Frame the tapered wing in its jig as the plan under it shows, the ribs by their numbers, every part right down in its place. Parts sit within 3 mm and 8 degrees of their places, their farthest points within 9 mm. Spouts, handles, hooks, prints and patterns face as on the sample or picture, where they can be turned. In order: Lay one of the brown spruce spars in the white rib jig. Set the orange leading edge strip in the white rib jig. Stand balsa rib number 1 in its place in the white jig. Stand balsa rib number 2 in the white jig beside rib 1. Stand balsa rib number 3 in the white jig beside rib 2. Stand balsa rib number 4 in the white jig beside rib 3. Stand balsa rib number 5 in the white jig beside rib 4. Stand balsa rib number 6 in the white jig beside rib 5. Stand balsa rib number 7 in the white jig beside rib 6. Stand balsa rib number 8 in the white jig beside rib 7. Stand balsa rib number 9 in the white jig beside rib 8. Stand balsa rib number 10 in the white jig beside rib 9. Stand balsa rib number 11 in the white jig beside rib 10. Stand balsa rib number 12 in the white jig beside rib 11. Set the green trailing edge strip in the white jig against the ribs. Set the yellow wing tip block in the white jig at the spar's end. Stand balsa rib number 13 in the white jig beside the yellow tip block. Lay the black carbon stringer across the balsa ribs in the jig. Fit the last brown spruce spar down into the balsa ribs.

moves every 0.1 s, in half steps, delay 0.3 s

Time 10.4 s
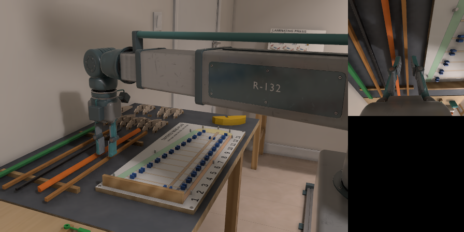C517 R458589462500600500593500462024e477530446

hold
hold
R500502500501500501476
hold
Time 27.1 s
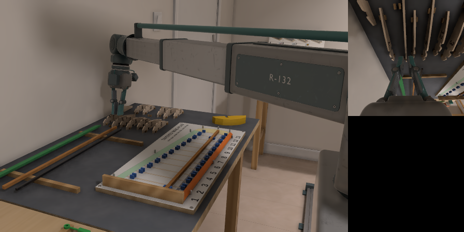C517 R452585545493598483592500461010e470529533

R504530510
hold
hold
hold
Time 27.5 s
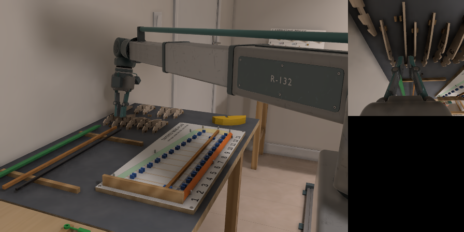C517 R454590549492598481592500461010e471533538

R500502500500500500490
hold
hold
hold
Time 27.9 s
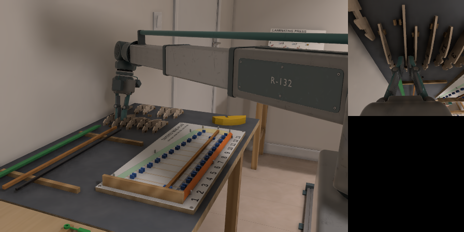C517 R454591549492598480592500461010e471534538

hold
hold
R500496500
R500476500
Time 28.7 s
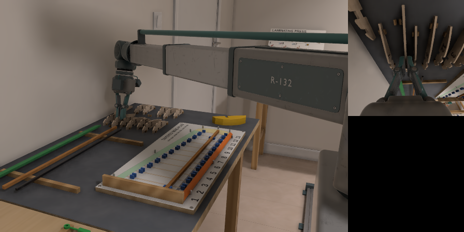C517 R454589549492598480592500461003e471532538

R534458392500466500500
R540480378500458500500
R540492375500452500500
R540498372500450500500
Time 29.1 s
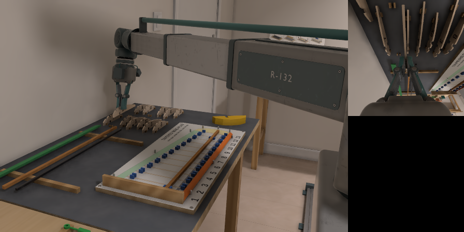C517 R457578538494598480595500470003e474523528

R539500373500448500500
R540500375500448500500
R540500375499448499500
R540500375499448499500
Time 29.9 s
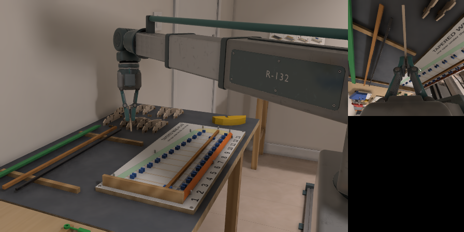C517 R470577499505598480597500524003e482522490

R540500375499448499500
R539500376499448499500
R539498376500448500500
R539500376500448500500
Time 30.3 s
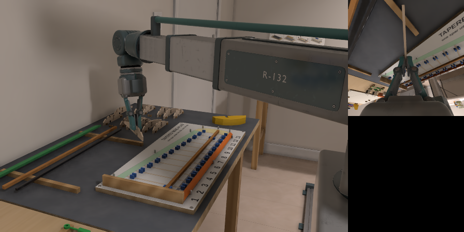C517 R476578479510598482587500550003e486522469

R540500375500448500500
R540500375499448499500
R540500375499450499500
R540500372497452500500
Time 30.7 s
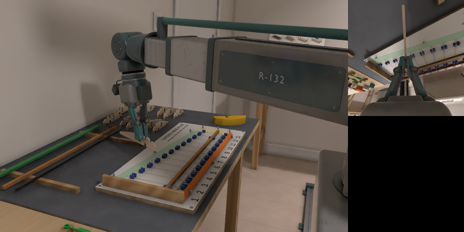C517 R482577459515598486569500572003e491522449

R540502369499454501500
R542508368499464501500
R540516375500476500500
R530528410
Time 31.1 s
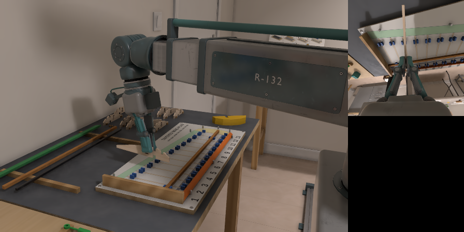C517 R489578439519598490547500588003e497522428

R516536448
R506530480
hold
hold
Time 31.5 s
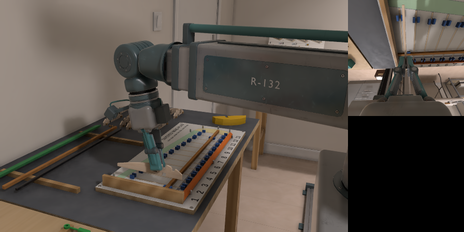C517 R494581423520598493538499593003e503525412

R500502500
R500502500
hold
R500502500
R499510501497500500500
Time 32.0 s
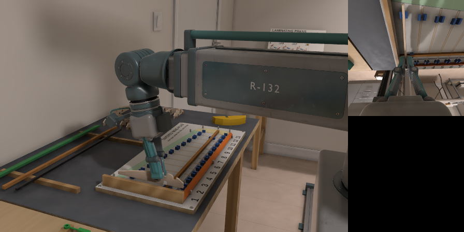C517 R494583422519598492538500593003e503527411

R496518501494500500500
R496526501
R499528501
R500526500
R500522500
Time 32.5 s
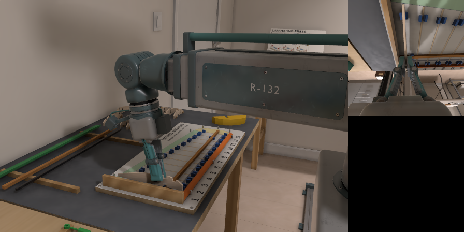C517 R494586422520598490538502593003e502529413

hold
hold
hold
R500508500500500500510
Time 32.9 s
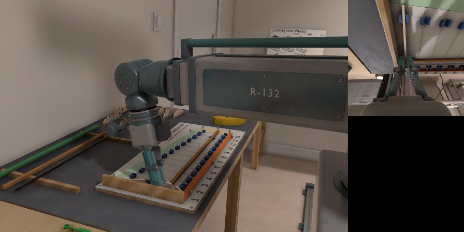C517 R494589422520598490538502593003e502531413

R500508500500500500507
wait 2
R500496500
R500478500
R500458506500500500507
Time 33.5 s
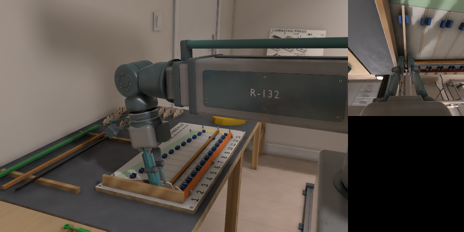C517 R494590422520598490538502593013e502532413

R498446532500506500500
R495444564500512500500
R490458593503524500500
R488476609503536500500
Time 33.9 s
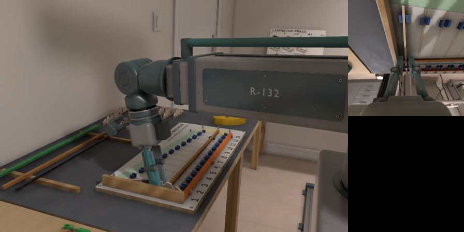C517 R494586423519598490538502593016e502528414

R488488612503544500500
R490496613503548500500
R488500612506550500500
R488500612506550500500
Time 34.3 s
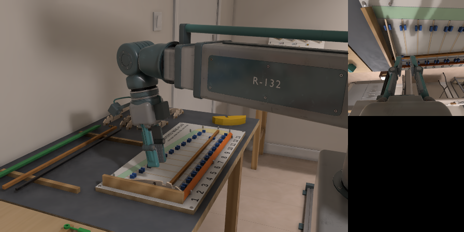C517 R492579437518598488550501587020e500524429

R490500610506550500500
R490500610504550501500
R490500610504550501500
R488500612504550501500
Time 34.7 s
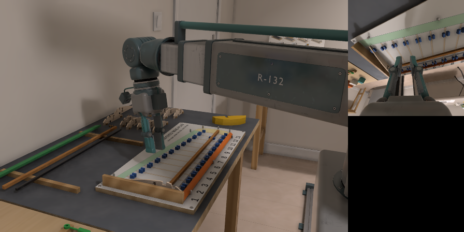C517 R490579454514598486571500570020e499523446

R488500612506548500500
R488500612506548500500
R488500612506548500500
R488500612504550501500
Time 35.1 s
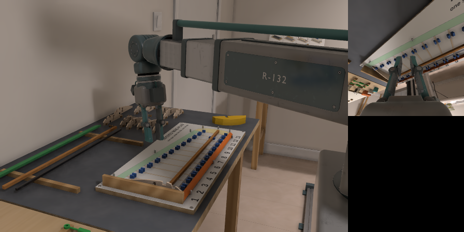C517 R489579472509598485588499548020e498523462

R488502612504550501500
R488502612504550501500
R490500610504550501500
R490500610504550501500
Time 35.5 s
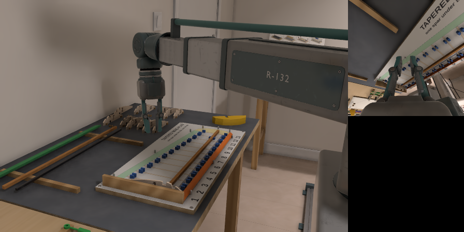C517 R487579489505599485597498523020e498523479

R488500612506550500500
R488500612506550500500
R487500616506548500500
R487502619504546501500
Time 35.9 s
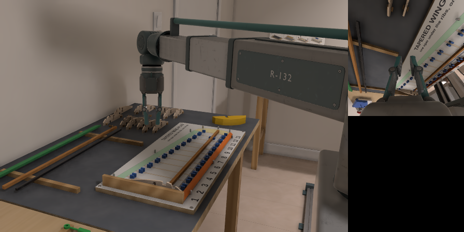C517 R485579507500599486600499496020e497523495

R488508626504536501500
R488518620501524501500
R491530589
R496538551
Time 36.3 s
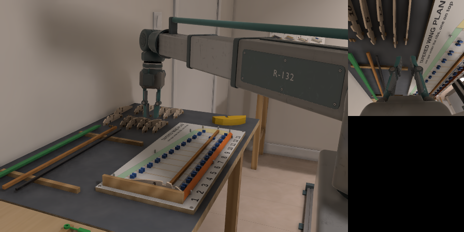C517 R483579525497599489595500470020e496523511

R498530518
hold
hold
R500502500
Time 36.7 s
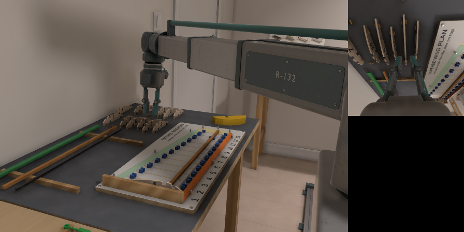C517 R482584538496599489593500463020e495528522

hold
hold
R497484506
R490468515501500501500
R470462541501500504500
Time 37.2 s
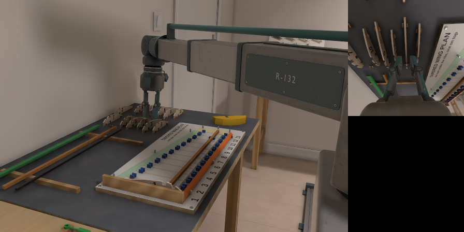C517 R482585539496599490593500463020e495528522

R449468568501498510500
R432482591501496513500
R423492605501494516500
R422496609501494516500
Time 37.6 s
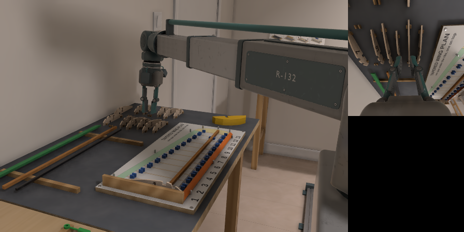C517 R478580543494599490593502463020e493524527

R419498612503496517500
R419500612503496514500
R420502610
R423508605
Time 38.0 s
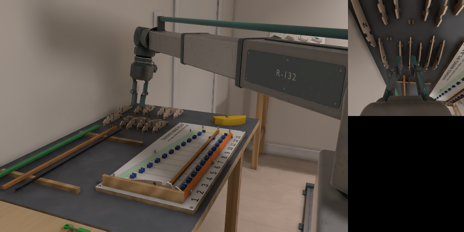C517 R466579560486599491593510466020e485523543

R429516596
R449528568
R472534541
R490528515
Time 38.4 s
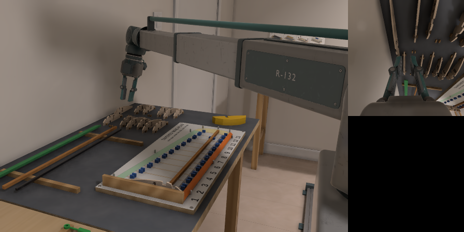C517 R454580577482598491593514467020e475524560

hold
hold
hold
hold
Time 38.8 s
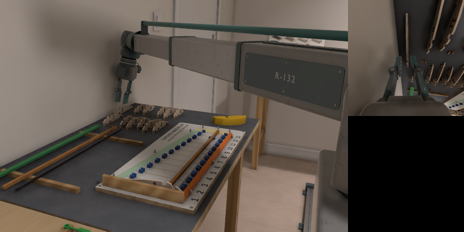C517 R450585582482598491593514467020e471528565

R501516501
R501532501
R501540501
R501538501
R500526500
